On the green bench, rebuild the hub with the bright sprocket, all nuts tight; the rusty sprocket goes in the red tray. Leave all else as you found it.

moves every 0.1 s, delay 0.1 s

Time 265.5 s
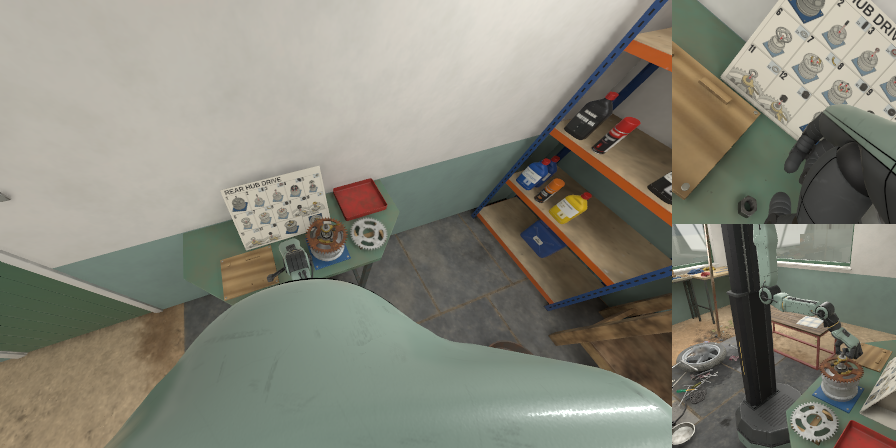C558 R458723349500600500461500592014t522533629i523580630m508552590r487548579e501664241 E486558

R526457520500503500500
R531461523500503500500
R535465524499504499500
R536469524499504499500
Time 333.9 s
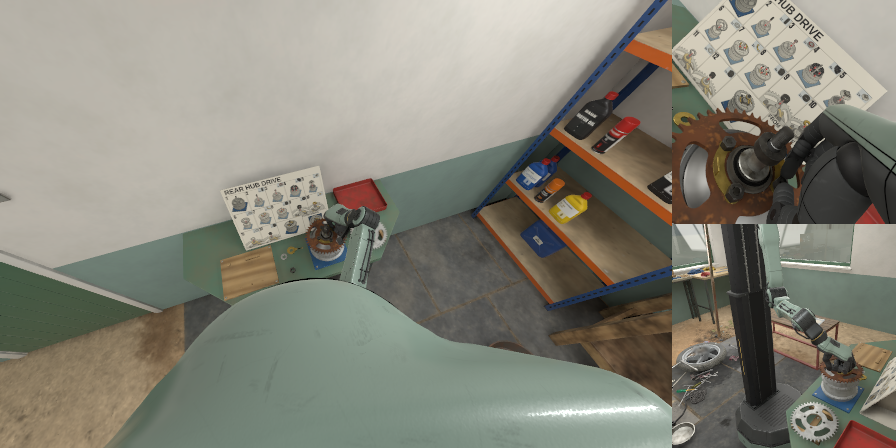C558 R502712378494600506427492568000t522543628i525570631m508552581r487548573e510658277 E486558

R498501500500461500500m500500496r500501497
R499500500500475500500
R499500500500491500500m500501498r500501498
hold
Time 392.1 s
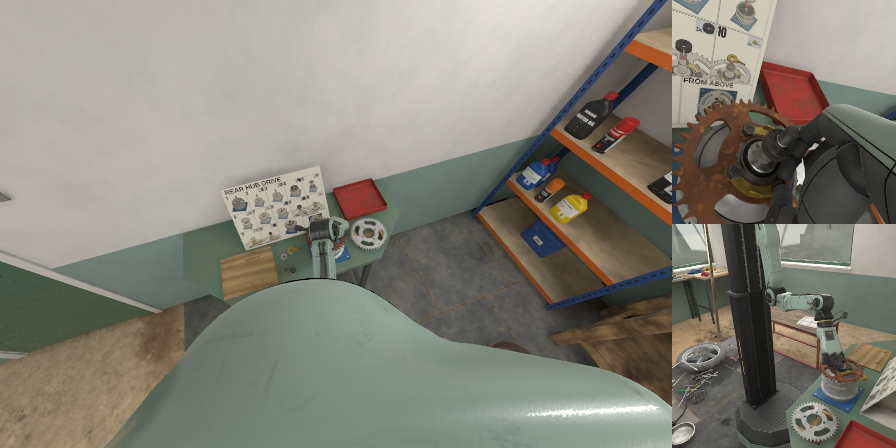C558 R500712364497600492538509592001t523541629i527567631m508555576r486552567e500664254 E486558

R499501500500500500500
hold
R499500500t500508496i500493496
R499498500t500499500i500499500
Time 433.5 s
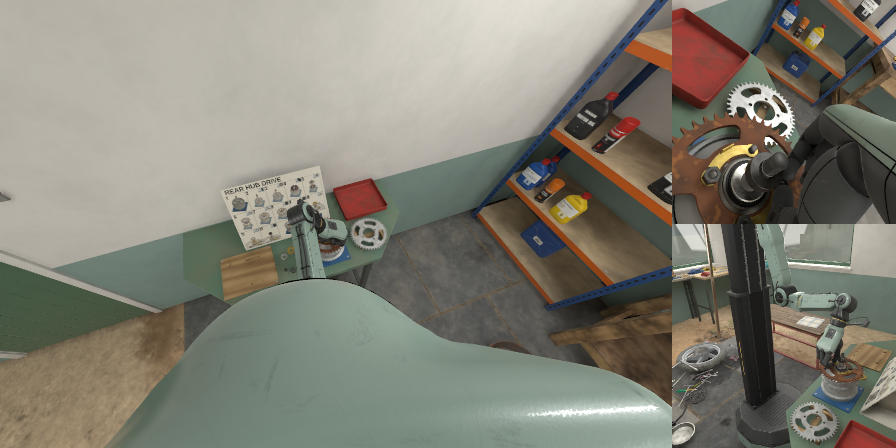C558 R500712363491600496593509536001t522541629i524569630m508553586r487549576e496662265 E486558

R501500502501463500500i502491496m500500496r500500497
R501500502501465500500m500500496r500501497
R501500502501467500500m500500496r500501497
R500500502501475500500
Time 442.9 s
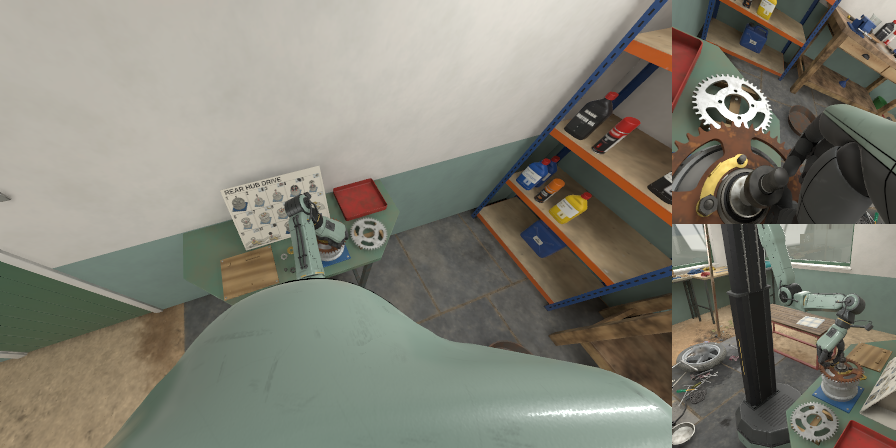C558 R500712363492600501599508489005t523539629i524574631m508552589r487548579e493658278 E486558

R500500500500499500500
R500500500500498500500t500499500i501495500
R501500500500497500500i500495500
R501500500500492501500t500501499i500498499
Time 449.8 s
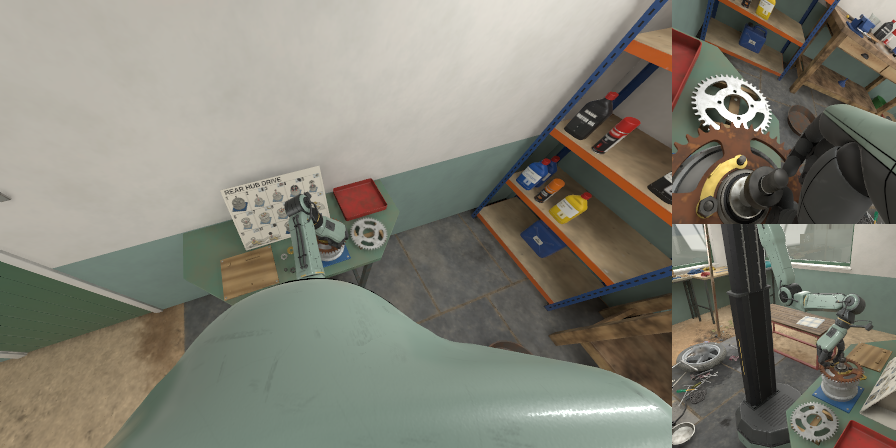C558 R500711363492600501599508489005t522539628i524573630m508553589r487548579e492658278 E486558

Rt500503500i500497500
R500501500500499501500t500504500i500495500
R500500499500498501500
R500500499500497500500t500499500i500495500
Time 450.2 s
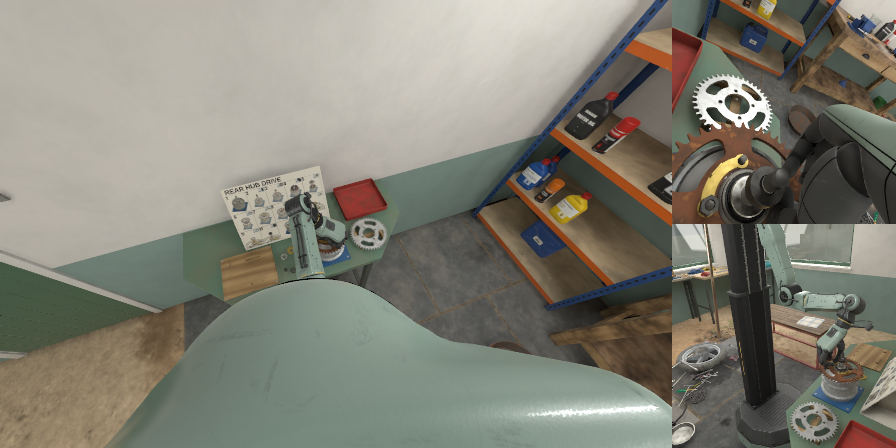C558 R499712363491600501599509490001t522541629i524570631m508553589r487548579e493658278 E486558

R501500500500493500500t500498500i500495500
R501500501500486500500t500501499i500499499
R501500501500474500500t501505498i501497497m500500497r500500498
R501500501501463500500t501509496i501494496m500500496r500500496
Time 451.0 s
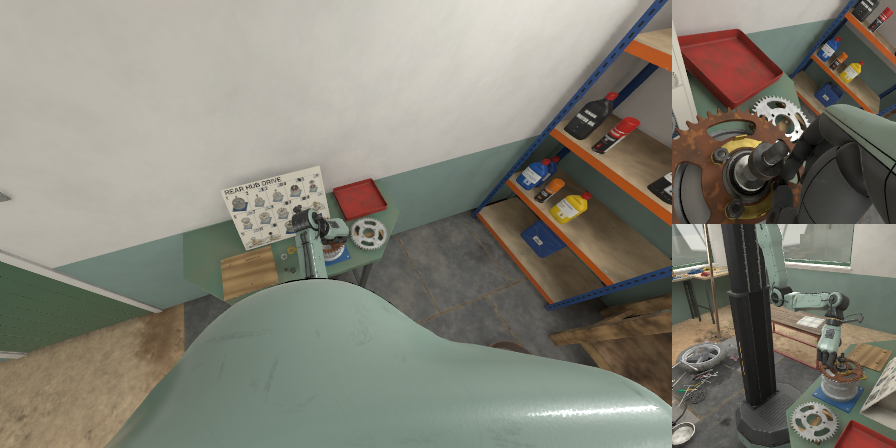C558 R500711364493600494579509561001t522540629i524568630m508553584r487548574e498663260 E486558

R501501502501466500500m500500496r500501497
R501500501501475500500
R501500500501489500500m500500497r500501497
Rm500500497r500501497
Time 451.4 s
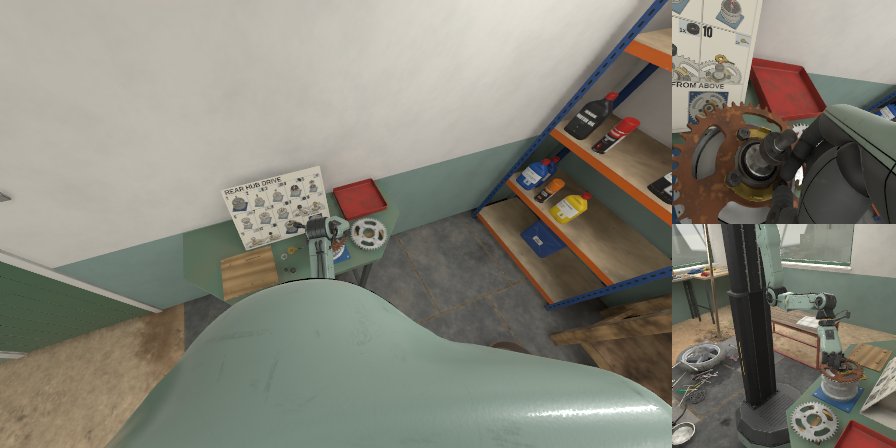C558 R500711364497600492547509588001t522540629i525568630m508553580r487549571e500663255 E486558

R501500500500500501500
Rm500501498r500501498
hold
Rt501505497i501496498r500501500
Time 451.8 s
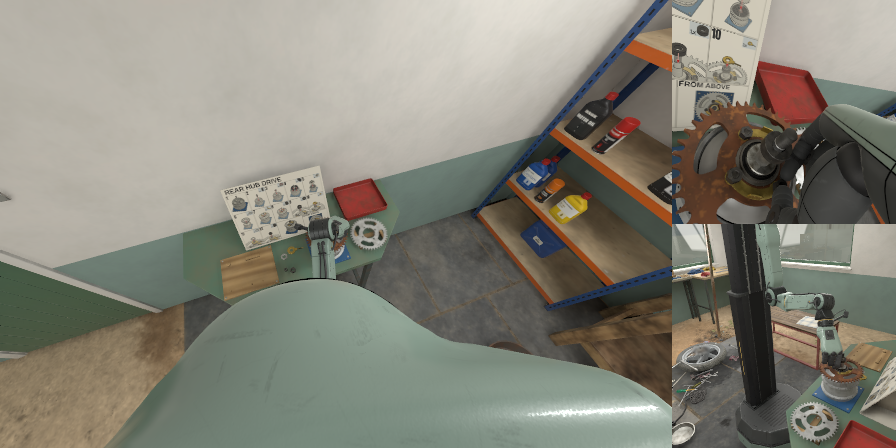C558 R500711364496600492546509589001t522540629i525568630m508554576r487551567e500663255 E486558

R501498500t500501500i500499500m500499501r500499501
R501497500500508500500t500499500i500501500r500499501
R500497499500521500500
R499498499500530500500t500498500i500504500m500500502r500500502
R499500499500534500500i499505500m500499507r500499506
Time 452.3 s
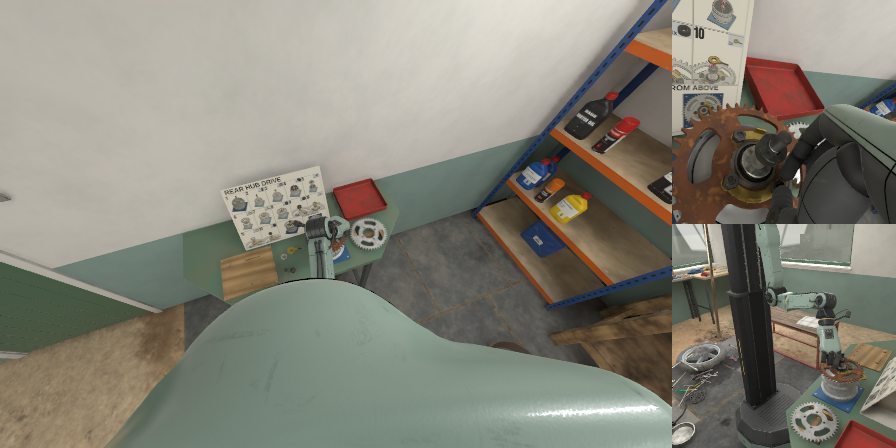C558 R500710364494600493563509577002t523539629i525569630m508553577r487550568e498663258 E486558

R499500499500536500500t500500499m500499508r500499507
R499501498499538500500m500500508r500499507
R499501499499539500500m500500503r500499505
R499502499499541500500m500500503
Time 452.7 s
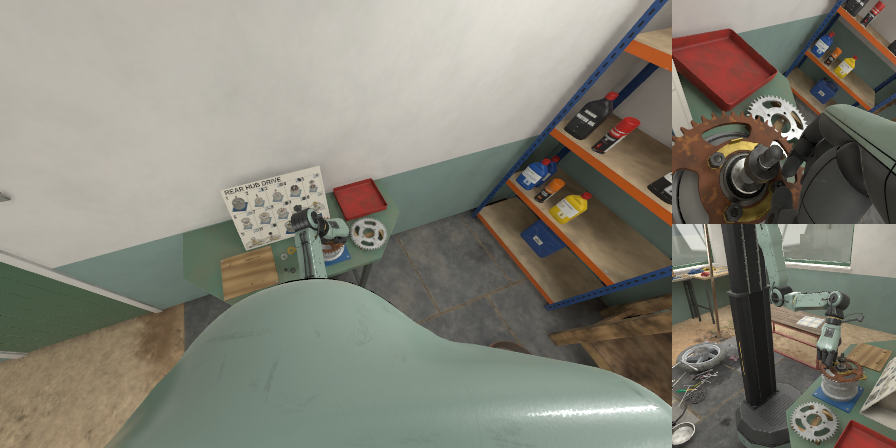C558 R500711363491600498594509532005t523539628i524573630m508552586r487549577e495661269 E486558

R498503499499538500500m500500503r500500502
R499502500499522499500
R500500500499507500500m500501501
hold
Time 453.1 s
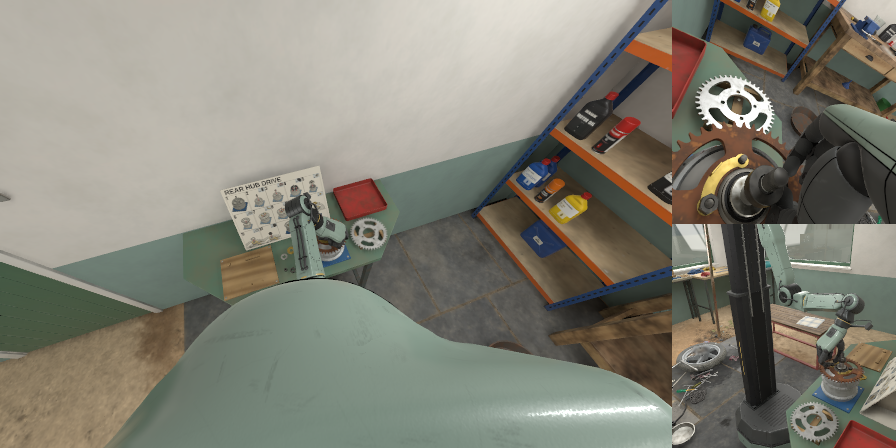C558 R500712363492600502599508489004t523539628i524573630m508552589r487548579e493658277 E486558

R500500499
hold
hold
Rt500503500i501496500
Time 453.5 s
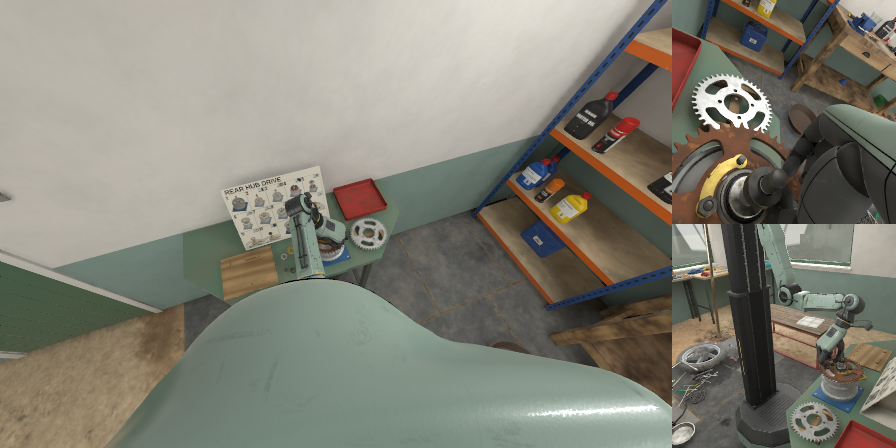C558 R500712363491600501599509489005t523539628i524573630m508552589r487548579e493658278 E486558

R500500500500499500500t500504500i501495500
R500500500500498500500
R501500499500498500500t500499500i500495500
R501500500500495500500t500499500i500499500
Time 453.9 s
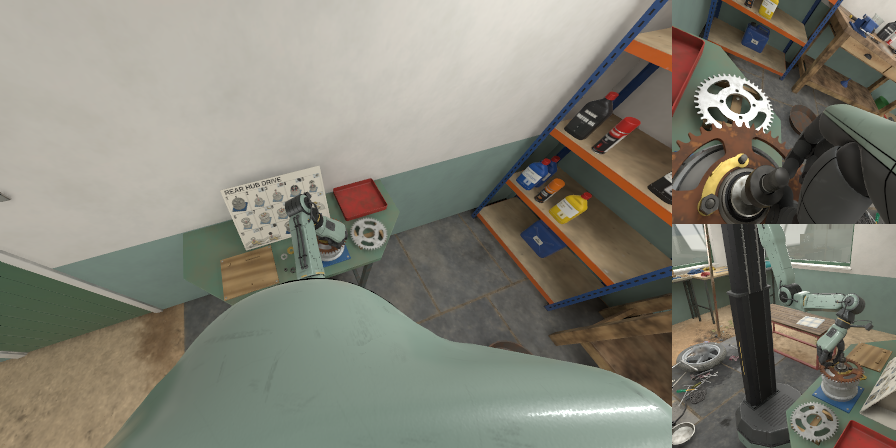C558 R499712363491600501599509491001t523541629i525569631m508552589r487548579e493658277 E486558

R501500500500489500500t500503498i500497498m500500499r500500499
R500500501500479500500t500508496i501495496m500500496r500500496
R501500501500467500500t501510496i502493496
R501500501501461500500i501493496m500500496r500500496
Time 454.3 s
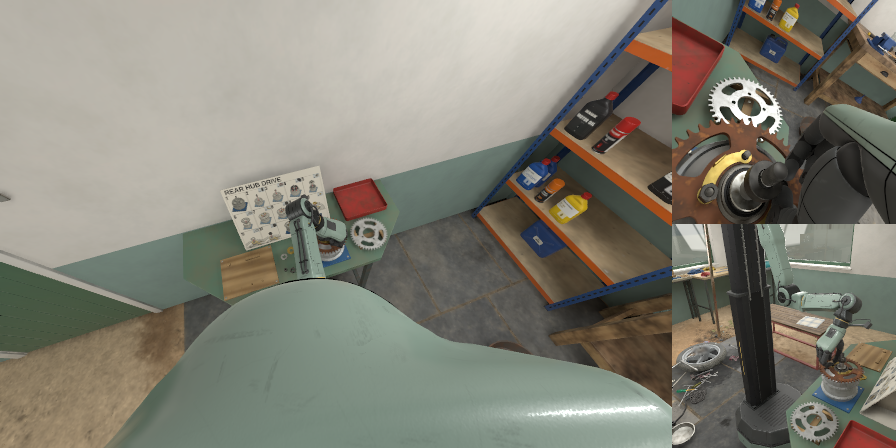C558 R500712363491600498598509515001t522540628i525568630m508553587r487548577e495660270 E486558

R501500501501461500500t501510496i501492496m500500496r500500497
R501500502500463500500m500500496r500500497
R501500502500465500500m500500496r500501497
R501500501501466500500m500500496r500501497
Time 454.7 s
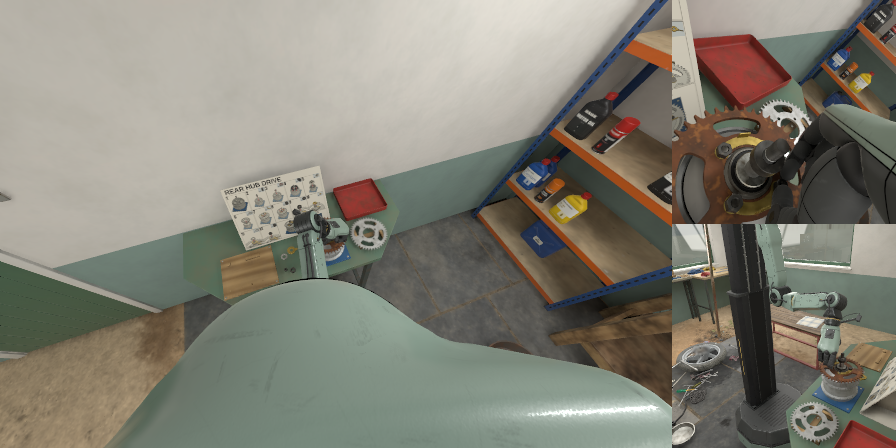C558 R500712364494600493573509567001t523541629i524568630m508553582r487549573e498663259 E486558

R501500501501470500500
R501500501501483500500m500500497r500501497
hold
Rm500501498r500501498
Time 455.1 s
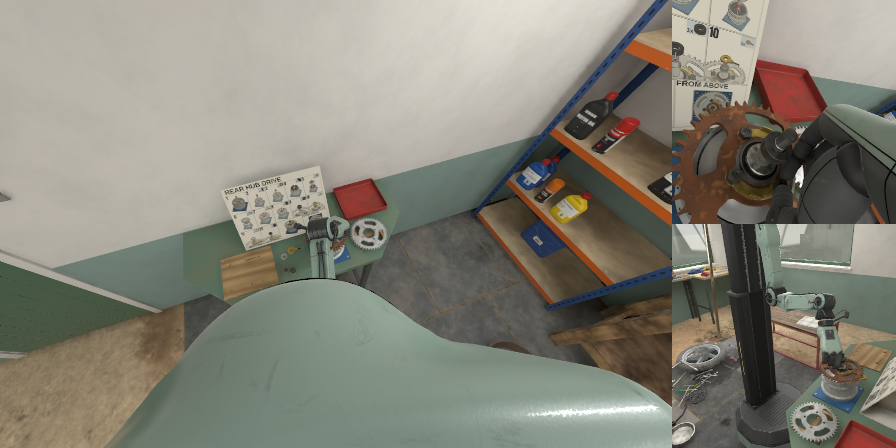C558 R500711364497600492546508589001t523541629i524568630m508553577r487550569e500663255 E486558

hold
Rt500507496i501494497r500501499
R501499500t500502499i500498499r500500501
R501498500500504501500t500499500i500501500m500499501
R501497500500516501500r500499501
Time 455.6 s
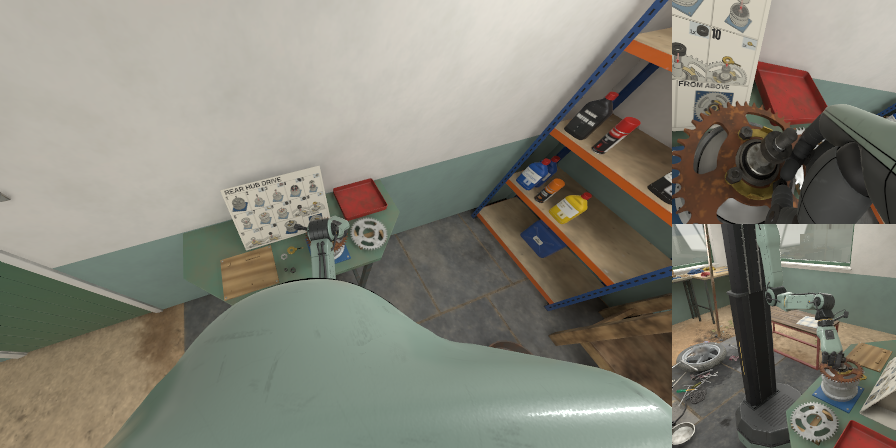C558 R501711364496600493548508587001t523540629i524568630m508553576r487551569e500663254 E486558

R500497499500527500500t500498500i500502500
R499499499499533500500t500497500i499504500m500500503r500499502
R499500499499536500500t500499500i500504500m500500507r500499506
R499500499499537500500i500503500m500499508r500499507
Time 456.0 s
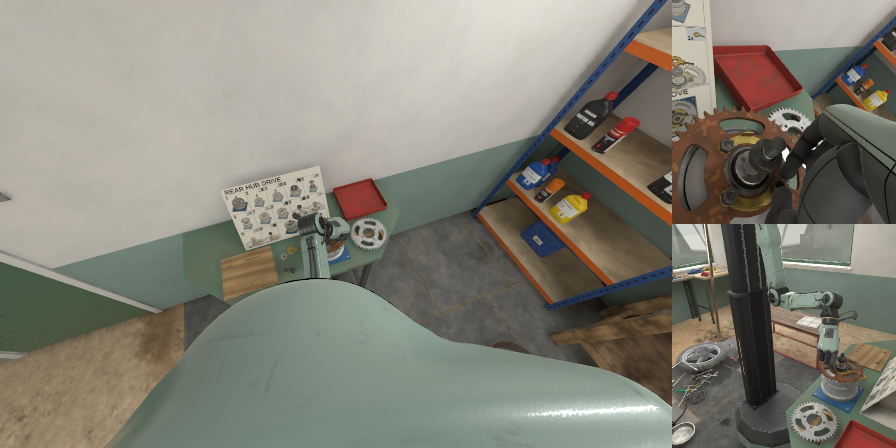C558 R500710364492600495582509556005t523538629i524572630m508552580r487549571e497662262 E486558

R499501499499538500500m500500507r500499507
R499502499499540499500m500500505r500499505
R498503498499541499500t500501500m500501504
R498502499500530500500
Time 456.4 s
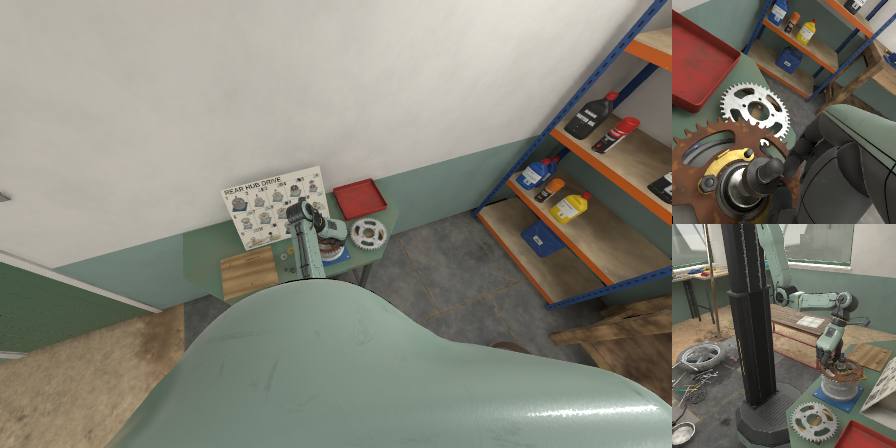C558 R500711363491600500600509500005t523539629i524573630m508552588r487548579e493659275 E486558

R499500500499513500500
hold
hold
hold
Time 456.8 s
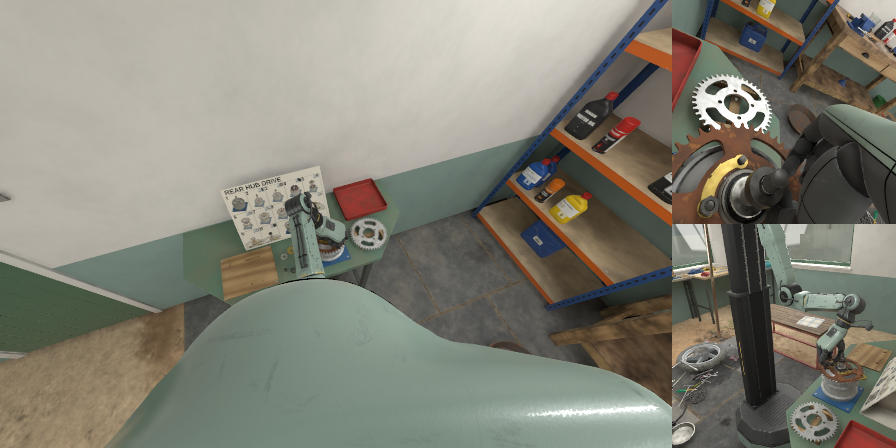C558 R499711363491600501599509489005t523539629i524573630m508553589r487548579e492658278 E486558

Rr500500501
R500501500t500502500i500498500
R500501500500499500500t499505500i500495500
hold
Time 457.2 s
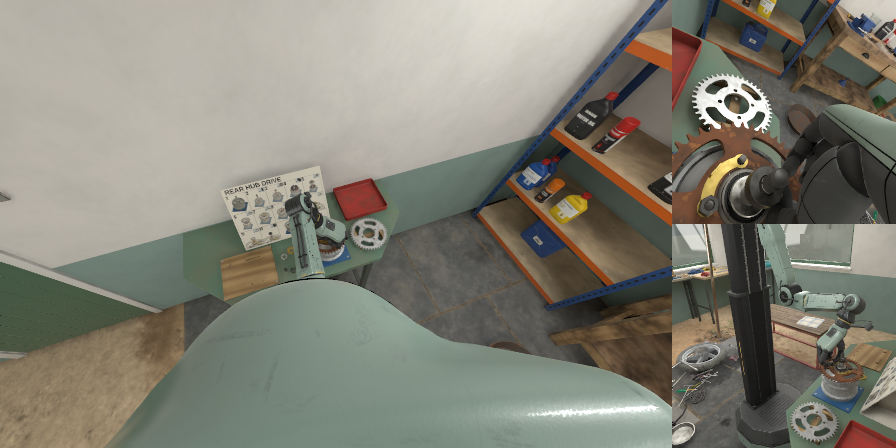C558 R500712363491600500599509489002t523541629i524571631m508553589r487548580e493658278 E486558

R500500500500498500500t500499499i501495500
R501500500500496500500t500500499i500499500
R501500500500492500500t500504498i500497498m500500499r500501499
R501500500500484500500t501508497i501495497m500499496r500500496
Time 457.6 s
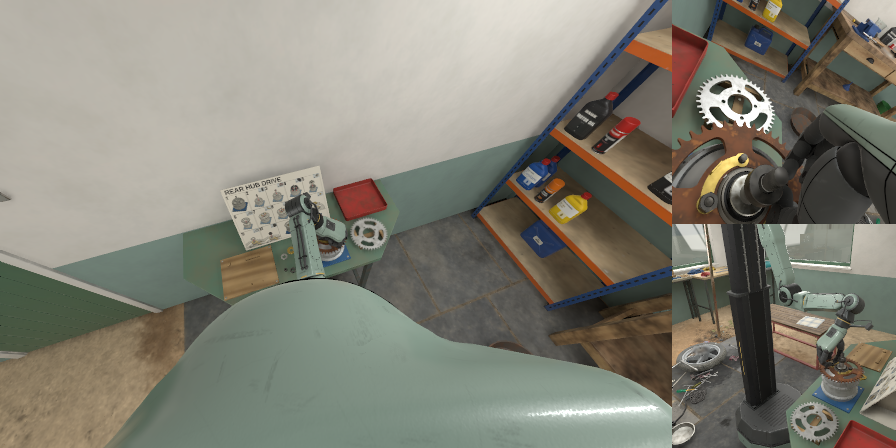C558 R500711363491600500600509496001t522541629i524568631m508553589r487548580e493658276 E486558

R501500500501471500500t501510496i501493496
R502500501501462500500t501510495m500500496r500500496
R502500501500461500500i502492496m500500496r500500497
R501500501500462500500t501511495m500500496r500500497
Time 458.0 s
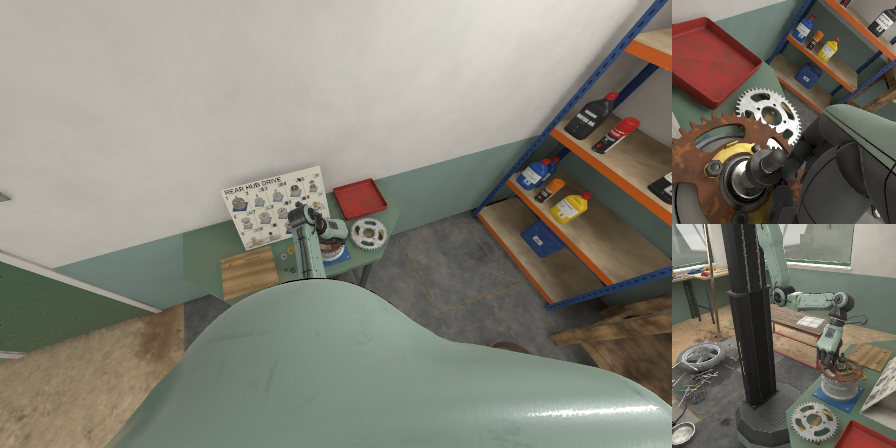C558 R500711364492600495589509545000t523541629i524568631m508552584r487548575e496662265 E486558

R501500502501464500500m500500496r500500497
R501500502501466500500m500500496r500501497
R501500502501467500500m500500496r500501497
R501500502501477501500
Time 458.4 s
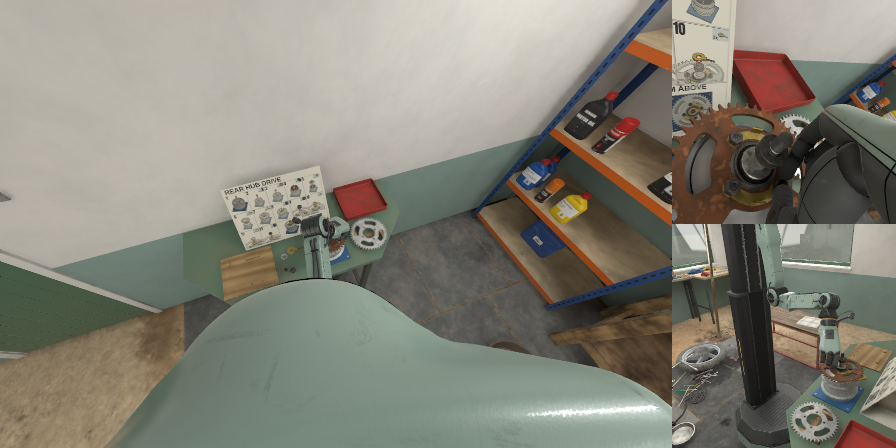C558 R500711364496600492553509584000t522541629i525568631m508552578r487549571e499663256 E486558

R501500501501491501500m500501498r500501497
R501500501500498500500
hold
Rt501510495m500501499r500501499
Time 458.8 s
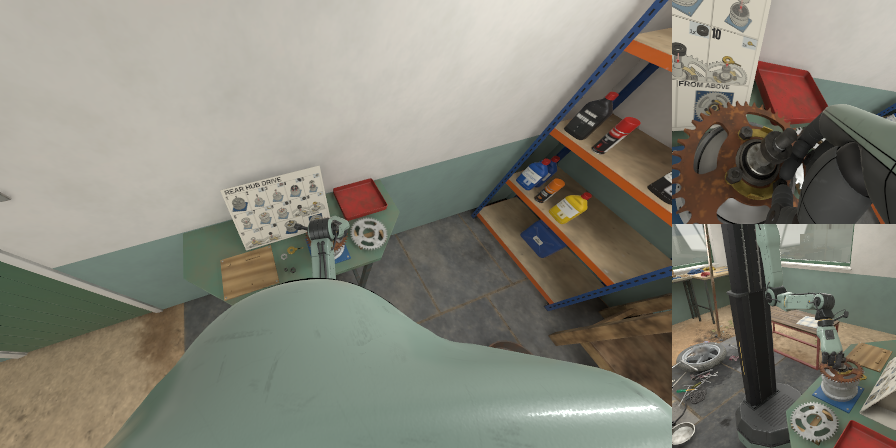C558 R500711364496600492546509589001t523541629i525568631m508554576r487550568e500663255 E486558

Rt500504498i500497498r500501500
R501498500t500499500i500501500m500499500r500500501
R501497500500510500500m500499501r500499501
R500497500500524500500
R499498499500531500500t500498500i500502500m500500501
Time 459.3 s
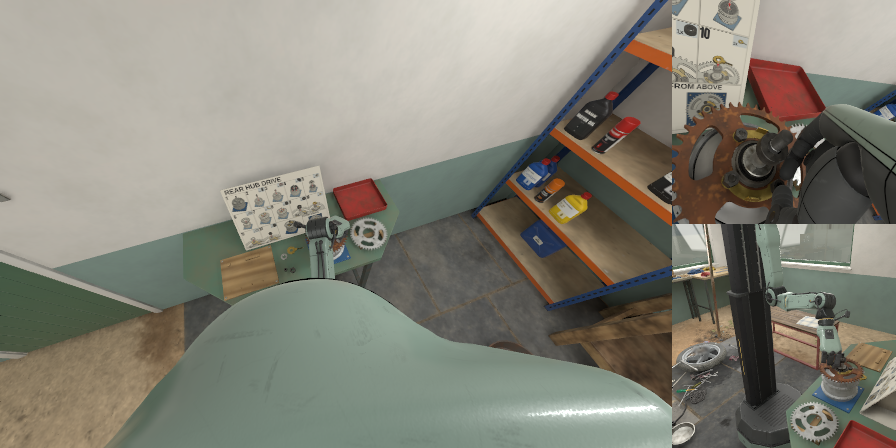C558 R500710364495600493560509579002t522540629i525569631m508553577r487550569e499663257 E486558

R499500498500535500500i499504500m500499506r500499505
R499500499500537500500i499504500m500500507r500499507
R499501499499538500500t500500499m500500507r500499507
R499502499499540500500i499501500m500500507r500499506
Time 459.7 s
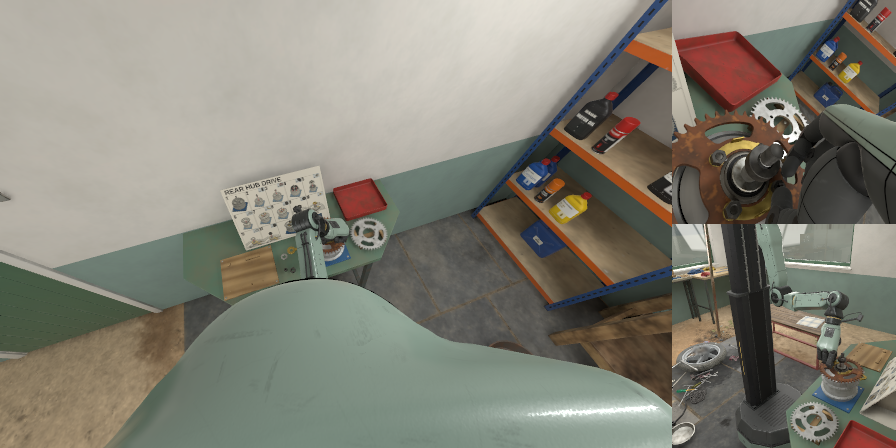C558 R500710363491600497593509536005t522539629i524573631m508553584r487549575e496661266 E486558

R499503499499541500500
R498502499499535500500
R499501499499519500500m499500501r500500501
hold
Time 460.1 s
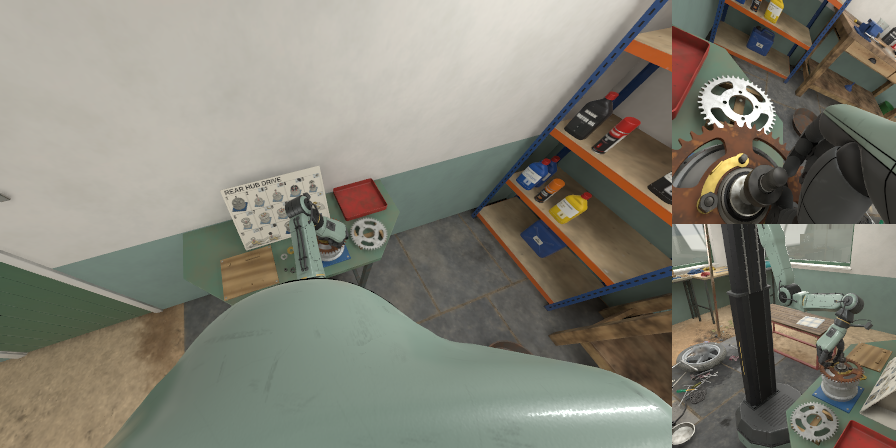C558 R500711363491600501599509489005t522539628i524573631m508552589r487548579e493658277 E486558

Rm500500501
hold
hold
R500500501500499500500t500501500i500499500
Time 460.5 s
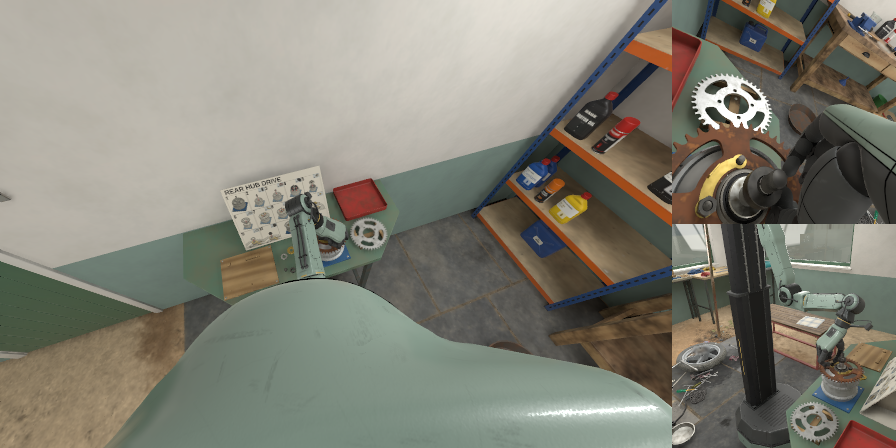C558 R500711363491600501599509489005t522539628i524574631m508552589r487548579e493658278 E486558

Rt500504500i501495500
R500500500500498500500t500504500
R500500500500497500500t500499500i501495500
R501500500500493500500i500495500
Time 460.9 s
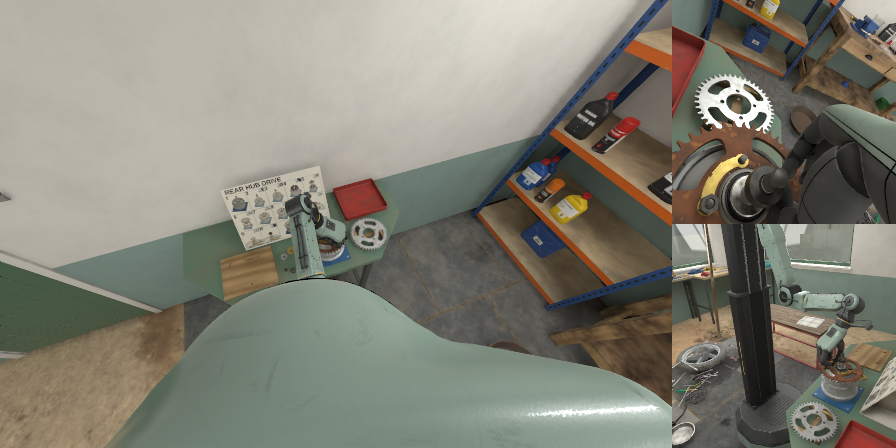C558 R500711363491600501599509492001t522541629i525569631m508552589r487548579e493658277 E486558

R501500500500486500500t500501499i500499499
R500500501500474500500t501505498i501496497m500500497r500501498
R500500501500463500500t501509496i501494495m500499496r500500496
R501500501501461500500t501510496i501493496
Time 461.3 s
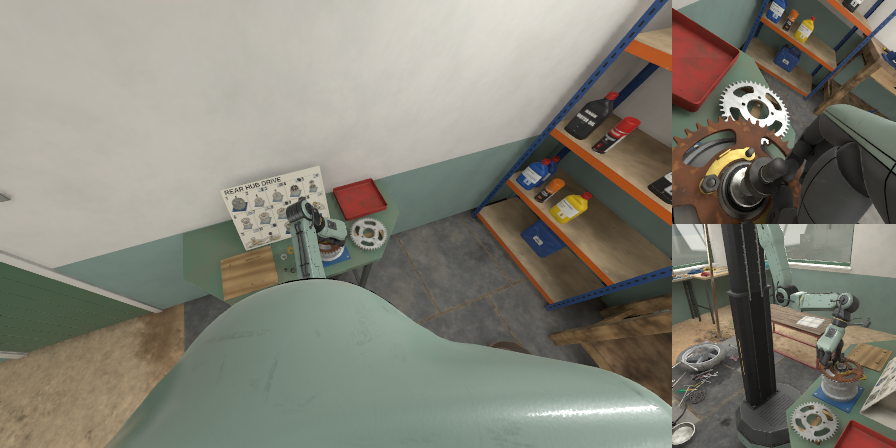C558 R500711363492600497595509529001t523540629i525568630m508552587r487549577e495661268 E486558

R501500501501462500500i501492496m500500496r500500496
R501500501501463500500m500500496r500500497
R501500501501465500500m500500496r500500497
R501500501500467500500m500500496r500501497
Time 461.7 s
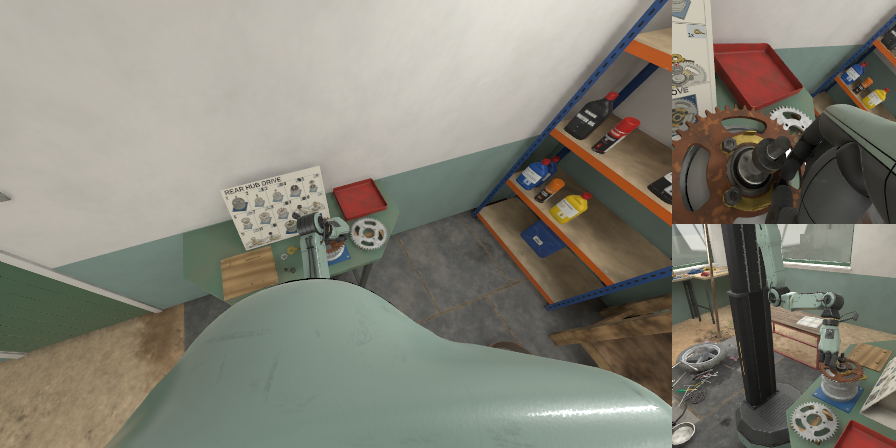C558 R500711364495600493565509576000t523540629i524568630m508551582r487548573e499663257 E486558

R501500501500475500500
R501500501501488500500m500500497r500501497
Rt500510495m500501497r500501497
hold
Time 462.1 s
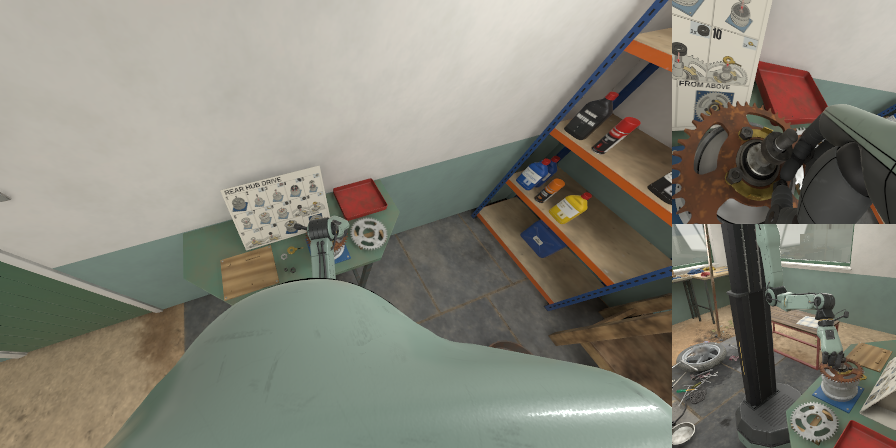C558 R500711364497600492545508589001t523540629i524568630m508552578r487550569e500663255 E486558

R501500500500501501500
Rm500502499r499502499
hold
Rt500505497i501496498m500500499r500501500
R501498500t500501500i500499500m500499501r501498501
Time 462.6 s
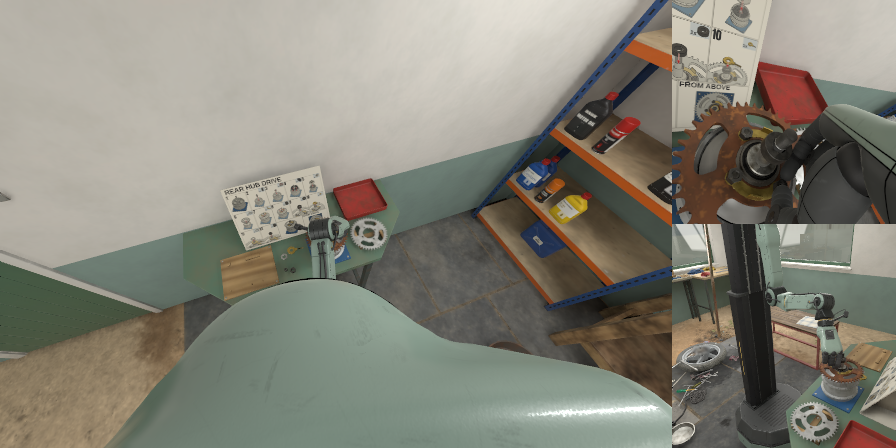C558 R500711364496600492545508589002t523540629i524568631m508554576r486552567e500663254 E486558

R501497500500508500500t500499500i500501500r501498501
R501497499500521500500m500499501
R500498499500530500500t500498500i500504500m500499502r500499502
R499500499499535500500i499505500m500499507r500499506
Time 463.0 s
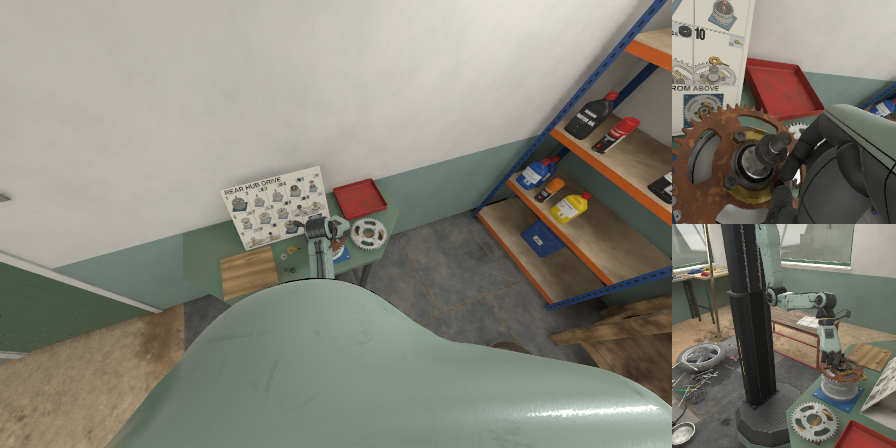C558 R500710364495600494563508577002t523539629i524569631m508553577r487550569e498663258 E486558

R498501499499537500500m500500507r500499507
R499501499500538500500t500501500m500500508r500499507
R499501499500539500500m500500506r500500505
R499502498499541500500m500500503
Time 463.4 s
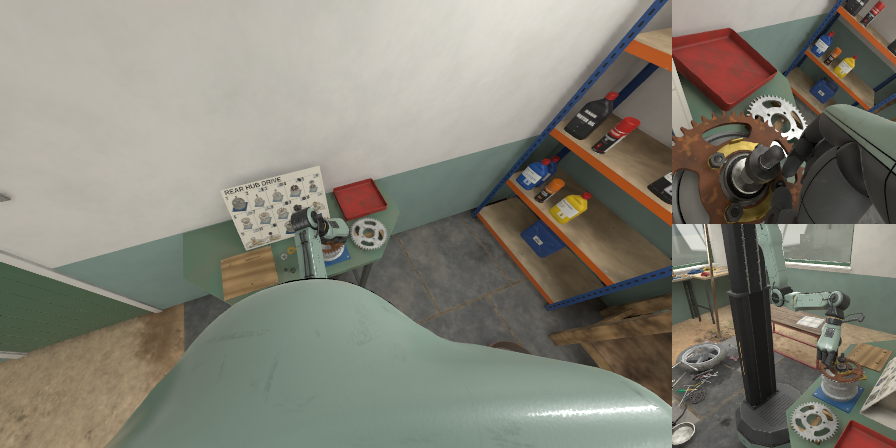C558 R500711363491600498594509532005t523539629i524573631m508552586r487548577e495661269 E486558

R498502498499538500500m499501502r500500502
R499501500499522500500
R500501500499507500500
R500500499m500500501
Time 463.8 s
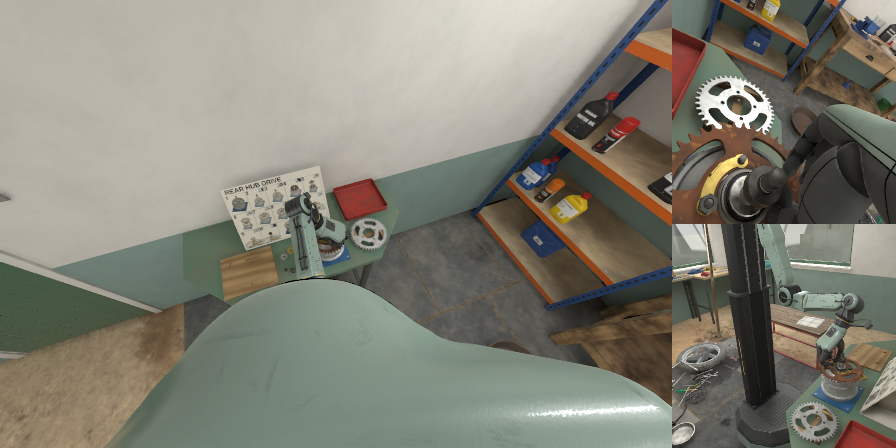C558 R500711363491600502599509489005t523539629i524574631m508552589r487548579e493658277 E486558

hold
hold
hold
Rt499504500i500496500
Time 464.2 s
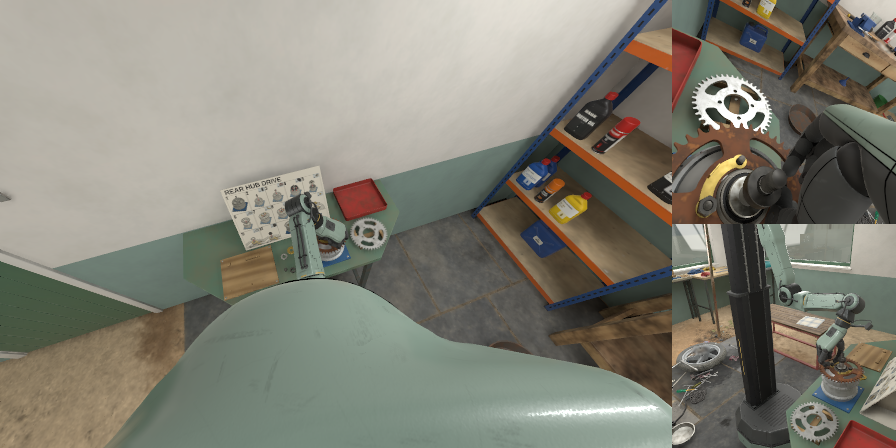C558 R500711363491600501599509489004t523539629i524574631m508552589r487548580e493658278 E486558

R500501500500499500500t500505499i501495500
R501500500500498500500i501495500
R501500500500497500500t500499499i501495500
R501500500500493500500t500500499i500499499
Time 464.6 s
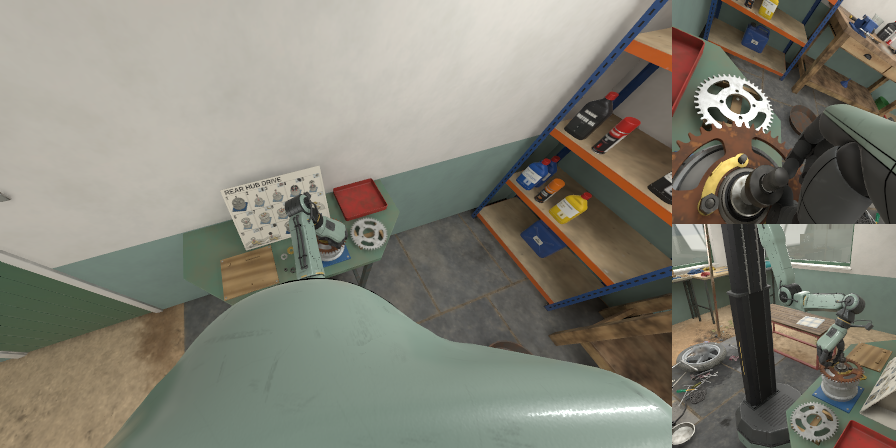C558 R500711363491600501599509491000t522541630i525569631m508552590r487548580e493658277 E486558

R501500500500486500500t500504498i500497498m500500499r500500499
R501500501500474500500t501508496i501495496m500500496r500500496
R501500501500463500500t501510495i501493496
R501500501500460500500m500500496r500500496
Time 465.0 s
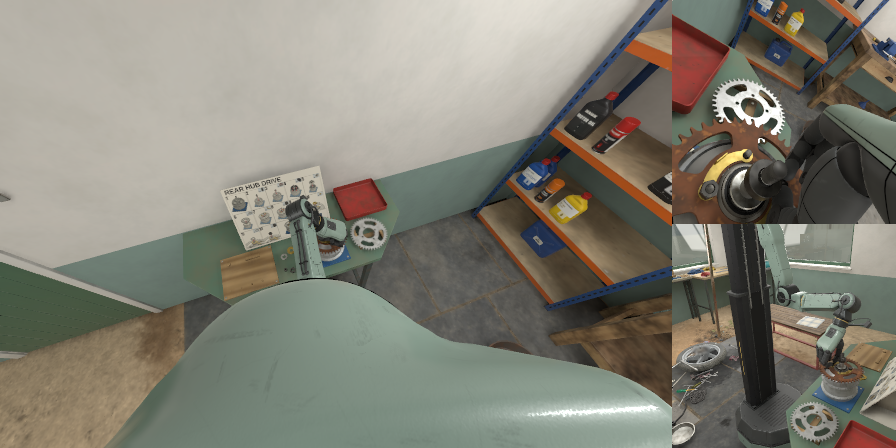C558 R500711363491600498597509521001t522541629i525568630m508552587r487548577e495661268 E486558

R502500501501462500500t501511495i501492496m500500496r500500497
R501500501501464500500m500500496r500500497
R501500502501465500500m500500496r500500497
R501500502501466500500m500500496r500501497
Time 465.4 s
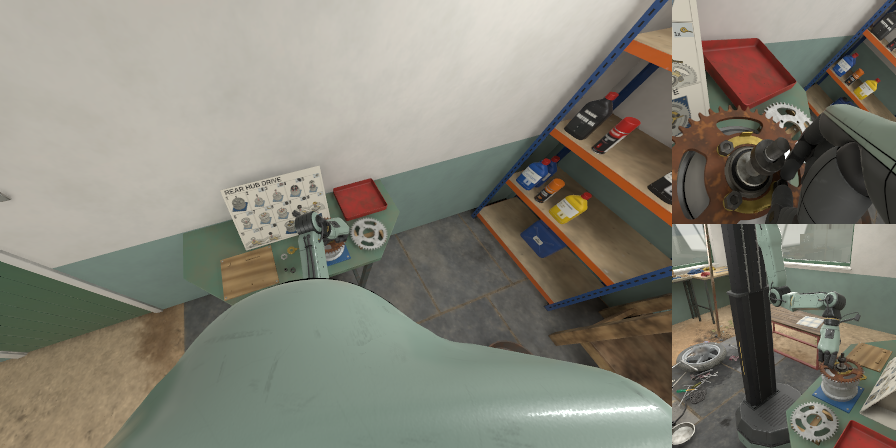C558 R500711364494600493570509571001t523541629i524568630m508552582r487548573e499663258 E486558

R501500501501475500500m500500496r500501497
R501500501500489500500
R501500501500497501500m500501497r499501498
hold
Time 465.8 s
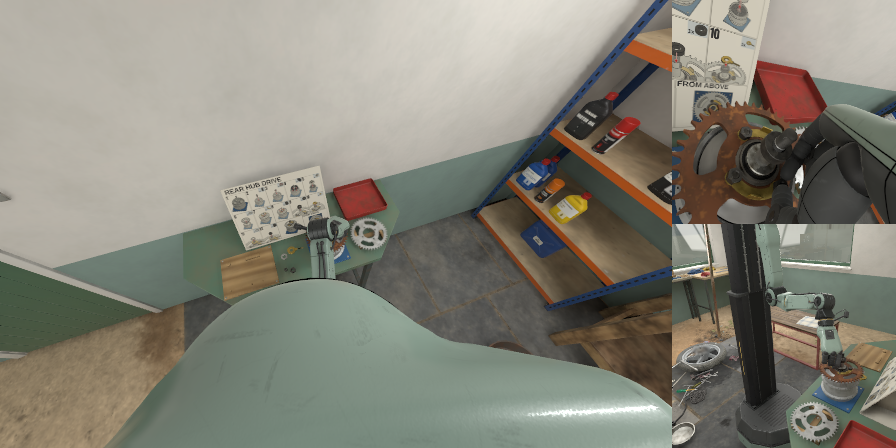C558 R500711364497600492546509589001t523541629i524568630m508553578r487549570e500663255 E486558

hold
R501499501500501500500t500505497i501496498
R501498500500503500500t500499500i500499500m500499501r501499501
R501497500500514500500i500501500
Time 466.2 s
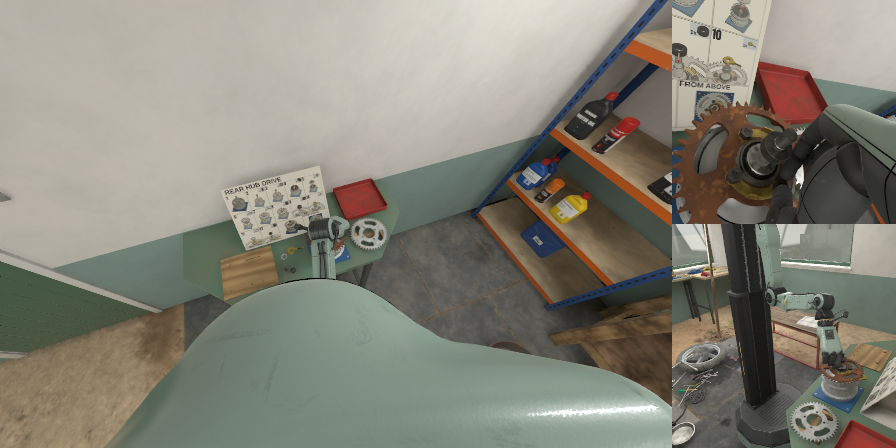C558 R500711364496600492546509588001t523541629i525568630m508554576r486550568e500663255 E486558

R500497499500527500500t500499500
R500498499500533500500t500499500i500502500
R499500499500536500500t500498500i500505500m500500506r500499504
R498500499499537500500t499499499i499504500m500500507r500499507
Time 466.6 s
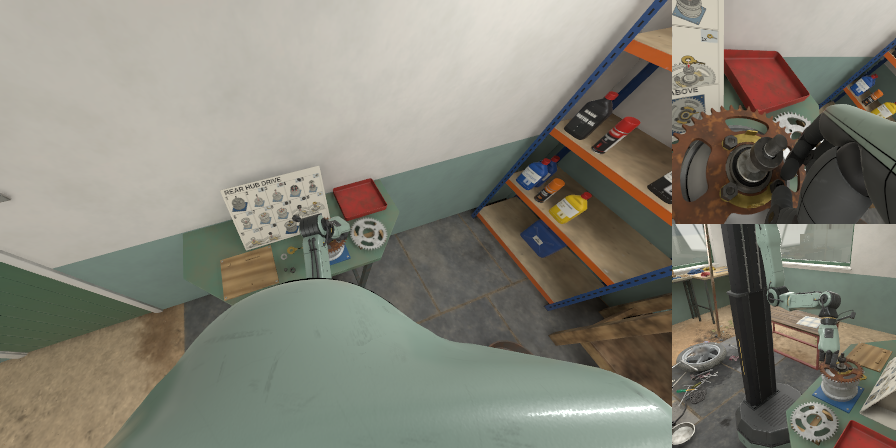C558 R500710364493600495577509563003t523539629i525570630m508552577r487549570e497662261 E486558

R499501499499538500500m500499508r500499507
R499502499499541500500m500500507r500500506
R498503499499542500500m500500503
R498502499499531499500m500500503
